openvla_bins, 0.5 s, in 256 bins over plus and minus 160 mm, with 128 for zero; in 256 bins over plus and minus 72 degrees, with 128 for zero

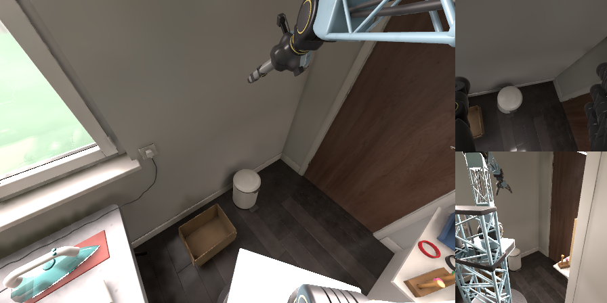R 175 -297 618, -7 -10 99, 93 -36 2, 152, tips 0 -92 176, 30 90 178, 0 90 178, -30 90 178. Base. Camera 938, 0 -69 -73

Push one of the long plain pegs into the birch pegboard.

128 128 128 128 128 128 255 128 128 128 128 128 128 128 128 128 128 128 128 145 125 97
